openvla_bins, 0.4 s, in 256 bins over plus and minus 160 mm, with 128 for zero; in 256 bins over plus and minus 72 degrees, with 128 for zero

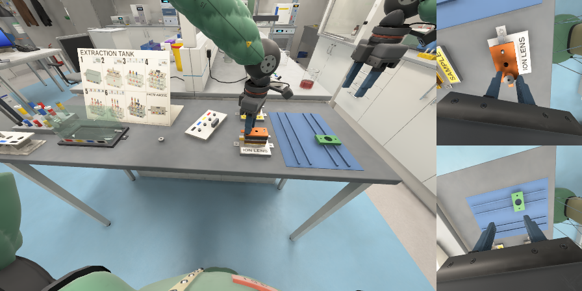R 429 -182 461, 1 72 69, -7 69 -72, 60. L 111 -64 509, 1 72 69, -48 61 -63, 31. Base. Camera 391, -1 -72 -69

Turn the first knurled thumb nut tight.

128 128 128 128 128 128 138 127 128 129 128 128 127 71 128 128 128
